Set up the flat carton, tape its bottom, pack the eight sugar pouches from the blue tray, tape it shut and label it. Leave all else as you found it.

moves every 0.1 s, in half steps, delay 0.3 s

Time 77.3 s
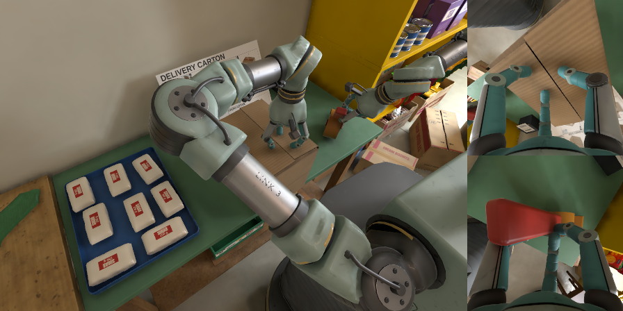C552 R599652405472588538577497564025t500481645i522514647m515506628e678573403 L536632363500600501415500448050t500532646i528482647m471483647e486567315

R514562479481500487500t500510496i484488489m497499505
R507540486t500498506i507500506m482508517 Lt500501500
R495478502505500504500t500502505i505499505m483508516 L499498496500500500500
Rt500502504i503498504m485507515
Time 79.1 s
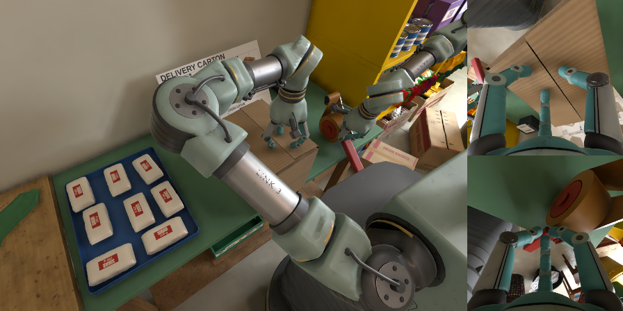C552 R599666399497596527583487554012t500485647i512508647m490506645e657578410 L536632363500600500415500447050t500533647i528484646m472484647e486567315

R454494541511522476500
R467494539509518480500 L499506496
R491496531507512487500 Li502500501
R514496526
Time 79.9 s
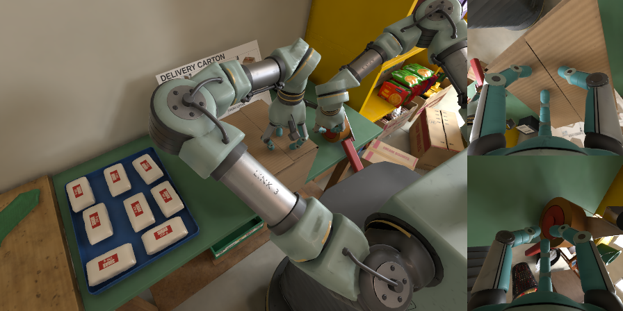C552 R588664408529589534586460531018t500483646i515509647m485508647e628574406 L536633363500600500415500447050t500532646i528483646m472483646e486567315

R531492513
R533494514 Lt500501501
R531494513
R533494514
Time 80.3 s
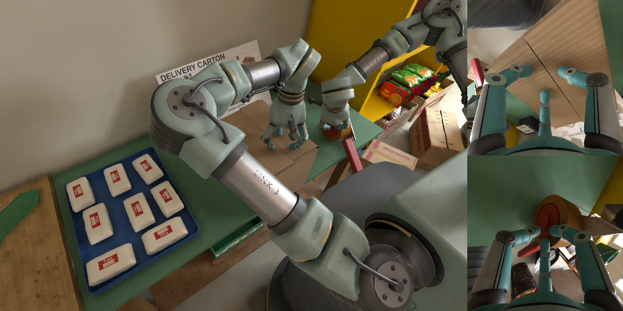C552 R593664411529589534586460531018t500483646i515508646m485508647e633573407 L536633363500600500415500447050t500533646i528483646m471483646e486567315

R529494513m500501500
R526494511
R517494506
R510492501 Li503500501
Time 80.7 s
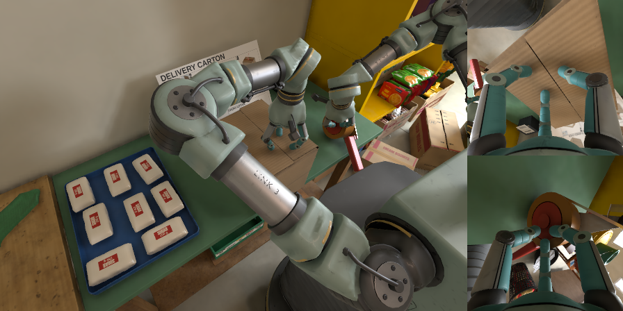C552 R597663413529589534586460531018t500483646i514508646m485508646e638572407 L536633363500600500415500447050t500533647i528484646m471484646e486567315

R501474492
R496452482 Lt500502500
R490430473 Li503499501
R490420469
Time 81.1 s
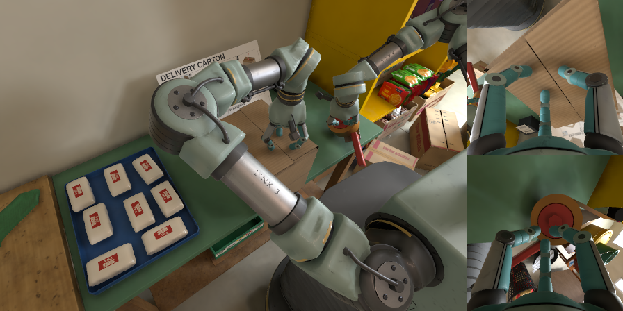C552 R601662415529589534586460531018t500483646i514508646m485509646e642572407 L536633363500600500415500447050t500533647i528484646m471484646e486567315

R491430471
R493446478 Lm499499501
R497468486
R498482493
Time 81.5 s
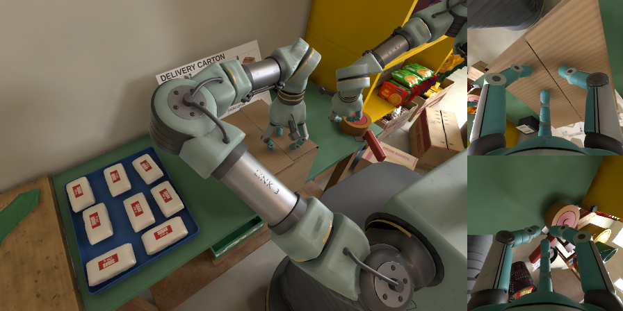C552 R600654412529589535587460531018t500483646i514508646m485509646e642566405 L536633363500600500415500447050t500533646i528484646m471484646e486567315

hold
hold
Lt500501501
hold
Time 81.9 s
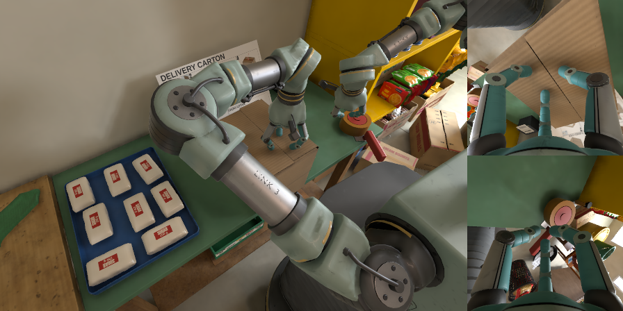C552 R599648409529589535586460531018t500483646i514508646m485509646e643562402 L536633363500600500415500447050t500533646i528484646m471484647e486567315

Rt500497500i504502500m497502500
R507498505496494501500t500488500i511506500m489506500
R515500512493484502500t500480500i517510500m483510500
R522500516488478504500t500476500i522512500m478512500
R527500520486472503500t500475500i523513500m477513500 Li504499501
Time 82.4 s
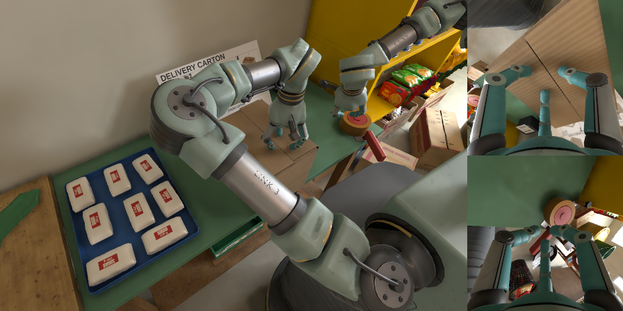C552 R599647409529589534586460531022t500481647i516510646m484510646e643561402 L536633363500600500415500447050t500533647i528484647m471483647e486567315

R527500520485472505500t500475500i524514500m476514500 Lt500502500
R527500520483472505500t500475500i524514500m476514500
R527500520485472505500t500478500i521512500m479512500
R525500520485472505500m487507499 Lm499499500
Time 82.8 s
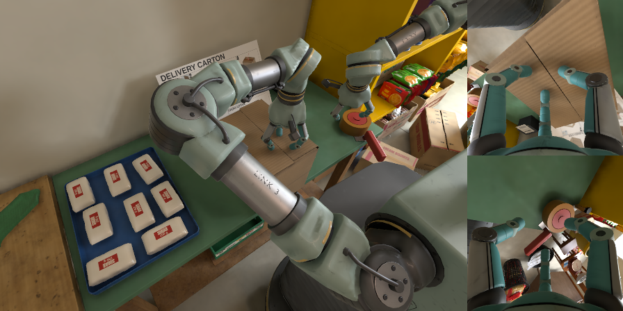C552 R602648412524592532583464543080t500451647i541524647m459524647e649562403 L536633363500600500415500447050t500533647i529484647m471483647e486567315

R525500520485472505500t500493499
R526500518483472505500
R527500520483472505500e558532504
R527500520486472503500e556534503
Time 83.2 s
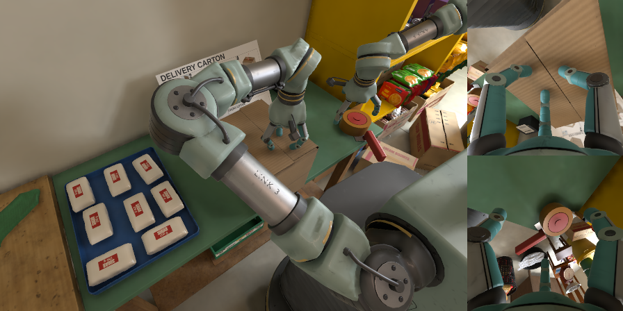C552 R605648415517595527576470558134t500425647i565537647m435537647e659564403 L536633363500600500415500447050t500533646i529484647m471484647e486567315

R527500520485472505500e552532502
R525500520486472503500e547526500
R525498520485472505500e544522497 Lt500501501i504498502
R525500520485472505500e539528499
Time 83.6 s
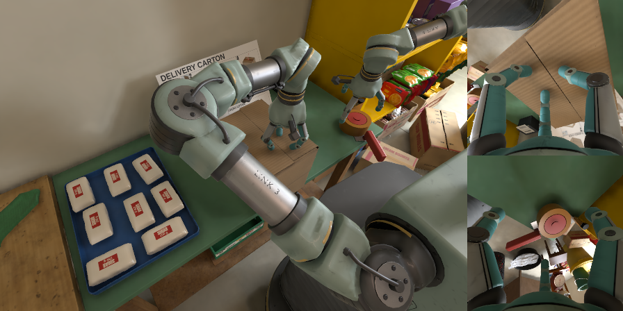C552 R609649418511597521567477571136t500424646i566538647m434538646e669568403 L536633363500600500415500447050t500533646i529484647m471483646e486567315

R525500520483472505500e540536501
R524500521483472505500
R524500521485472505500 Li504497501m501500500
R525502520485472505500 Lm501501500
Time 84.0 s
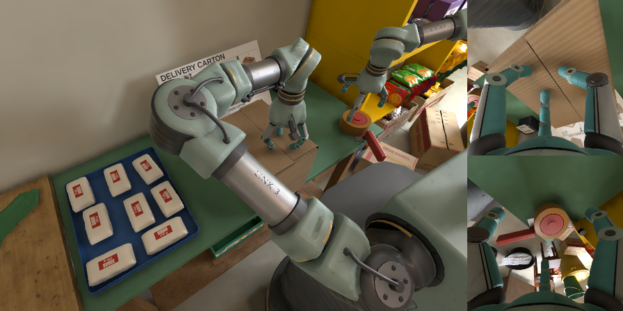C552 R613649422506599514556485582136t500424646i566538647m434538646e676572403 L536633363500600500415500447051t500533647i528484647m471483647e486567315

R523506519486472503500
R522510516486472503500
R520518516489480502500
R519526513493488502500
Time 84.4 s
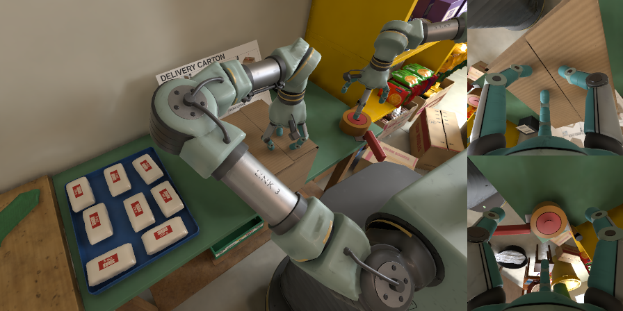C552 R617650425501600505541495591136t500424646i566538647m434538646e683577403 L536633363500600500415500447050t500533647i528484647m471483647e486567315

R517536510
R516542508
R514548507e507544511 Li504496501
R513548507
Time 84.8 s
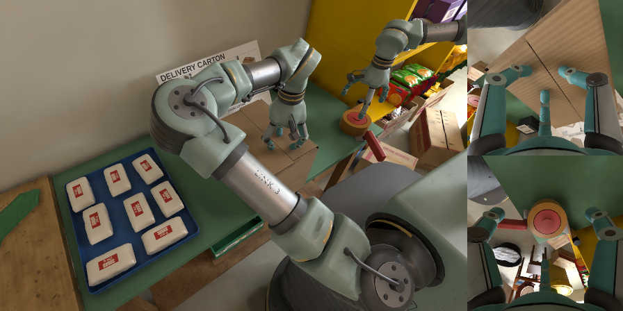C552 R620653428500600500533500594136t500424646i566538647m434538646e685579403 L536633363500600500415500447050t500533647i529484647m471483647e486567315

R509536503 Lt500501500
hold
hold
hold
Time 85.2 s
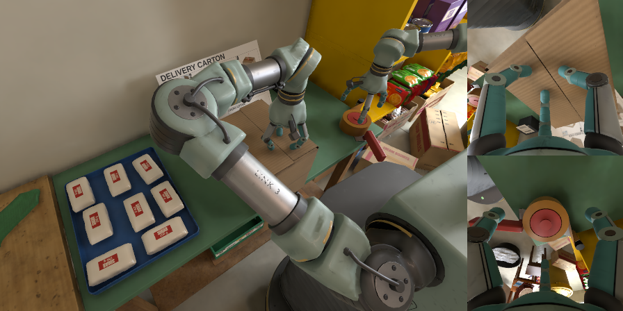C552 R622660429500600500533500594136t500424646i566538647m434538646e686584404 L536633363500600500415500447051t500533647i529484647m471483647e486567315

R499498497
Li503497501
R499500497t500504500i498499499m503498500 Lt500501500
R500516500i497498499 Lt500501500
R502536501t500503501i499500501m502499501 Lt500500501
R504552501t500508502i491495503m510494503 Lt500500501
R504558499t500501501i496498501m503498501
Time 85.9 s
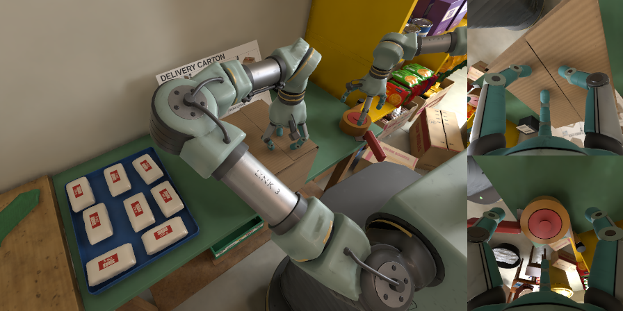C552 R623662429500600500533500594134t500425646i565537647m435537647e687587404 L536633363500600500415500447051t500533646i529483647m471483647e486567315

R504556499t500506501i488493501m511494501 Lm500501500
R503552499t500511501i482490500m517491500 Li503498501
R501550498t500497498i505503498m494504498 Lt500500499
R499548497t500492498i512507498m489507498
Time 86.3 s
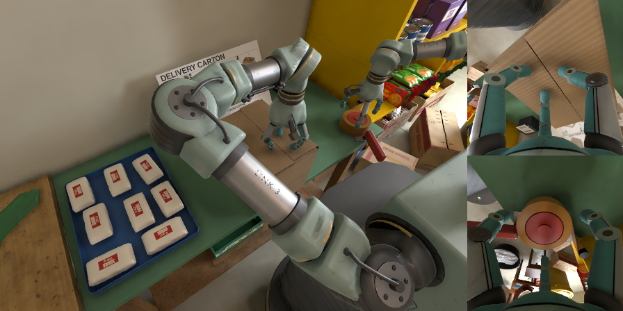C552 R623669430500600500533500594119t500432648i559534649m442533649e686590405 L536633363500600500415500447051t500533647i529483647m471483647e486567315

R499536497t500491498i513508497m487508497
Ri505503499m495503499 Li502498501
Rt500499500m499500500
R499500497 Lt500500501
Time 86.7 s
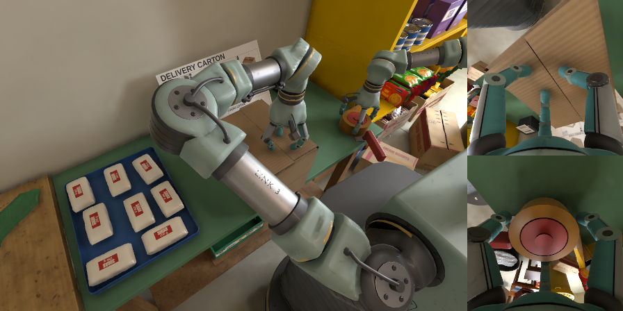C552 R623677430500600500533500594119t500431647i558533648m442534648e686594406 L536633363500600500415500447051t500533646i529483647m471483647e486567315

R499498497
hold
Rt500505500i497498500m503498500
Rt500513500i490494500m510494500
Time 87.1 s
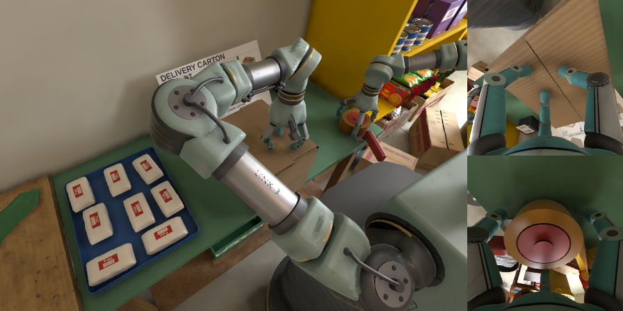C552 R623680430500600500533500594129t500427646i563536647m437536647e685595407 L536633363500600500415500447051t500533646i529483647m471484647e486567315

Ri490494500m510494500
Rt500508500i490494500m510494500 Li502499501
Rt500498500i499499500m501499500
Rt500502502i490494501m510494501
Rt500513501i478487499m523487499
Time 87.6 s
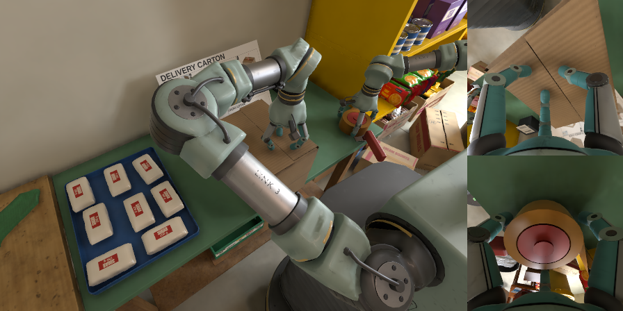C552 R623680430500600500533500594110t500438647i555532647m445531647e685596407 L536633363500600500415500447051t500533647i529483647m471484647e486567315

Rt500523500i469482495m533482495
hold
Ri470484495
hold
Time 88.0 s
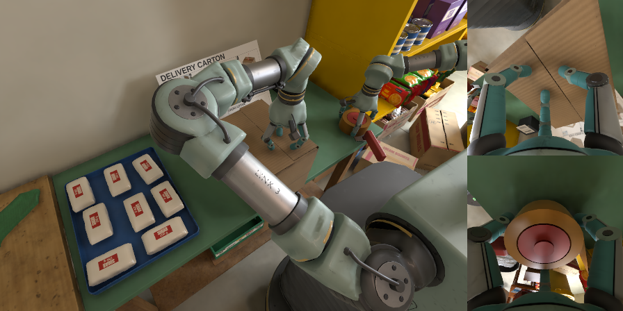C552 R623680430500600500533500594102t500439648i549528647m449529647e685596407 L536633363500600500415500447050t500533647i529483647m471484647e486567315

Li501499501
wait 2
R497486497
R492474493
R479466493500496500500 Lt500499500m500500501
R463464491500492500500
R437470492500484500500
R413480494500476500500
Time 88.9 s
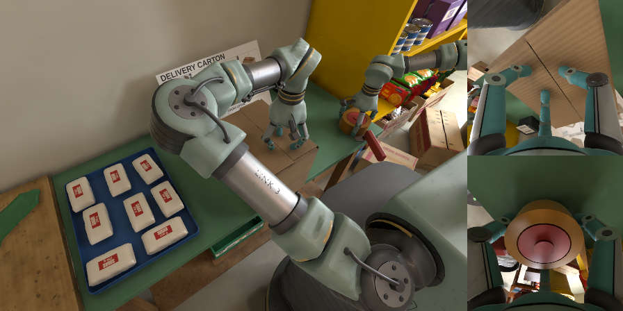C552 R623680430500600500533500594101t500440648i549528647m450528647e685595407 L536633363500600500415500447050t500533647i529483647m471484646e486567315

R395486496500472500500
R389492496500468500500
R387494496500468500500 Lm499499500
R388494494500468500500
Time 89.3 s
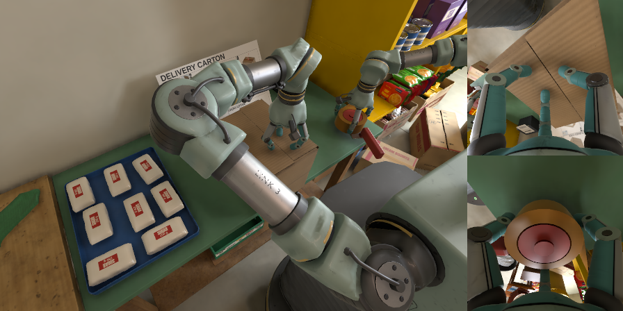C552 R616675429500600500527500596100t500440648i549528647m450528647e679593409 L536633363500600500415500447050t500533647i529483647m472484647e485567315

R388494494500468500500
R387494496502468501500
R387492496502468501500
R387494496502468501500 Li501500500
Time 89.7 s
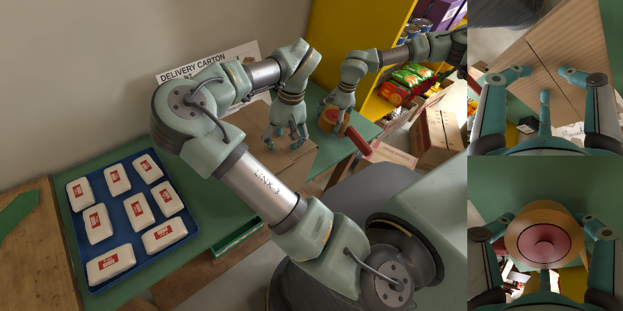C552 R598675429500600500510500599100t500440648i549528647m450528647e663592413 L536633363500600500415500447050t500533647i529483647m472484647e486567315

R388494494500468500500
R393496496500470500500 Lm499500500
R417502496500476500500
R444512497500484500500
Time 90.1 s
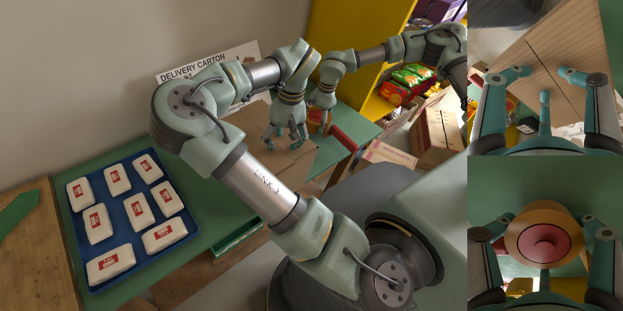C552 R581675428500600500493500600100t500440648i549528647m450528647e646592414 L536633363500600500415500447050t500533647i529483647m471483647e486567315

R472520496
R488524498
R498518499 Li500501501
Lt500501500
